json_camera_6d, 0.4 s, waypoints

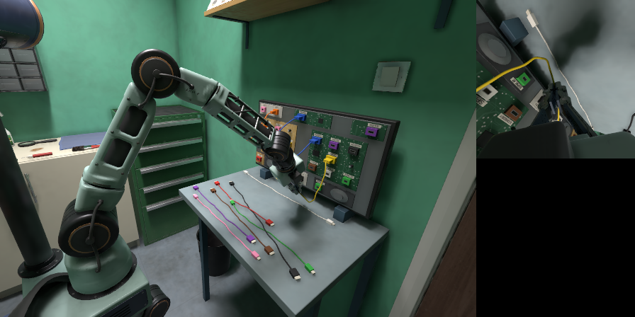R 219 115 823, 39 53 75, -78 62 -4, 2. Base. Camera 488, 2 -93 -37
{"arm": {"position": [0.219, 0.115, 0.823], "rotation": [0.488, 0.575, -0.657, -0.783, 0.621, -0.039], "gripper": 0.002}, "base": [0.000, 0.000, 0.000]}

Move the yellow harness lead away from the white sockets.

{"arm": {"position": [0.154, 0.051, 0.748], "rotation": [0.440, 0.557, -0.705, -0.869, 0.462, -0.177], "gripper": 0.000}, "base": [0.000, 0.000, 0.000]}
